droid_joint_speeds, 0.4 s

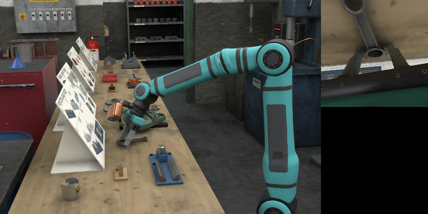R joints -25 0 114 27 50 -62, 601 343 19, 14 45 -88, -96 30 0, 58. Base. Camera -698 1214 603, 74 -61 -27, -64 -77 -2

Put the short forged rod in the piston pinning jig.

[-0.03, -0.09, -0.10, -0.11, 0.11, 0.28, 0.57, 0.000, 0.000, 0.000]
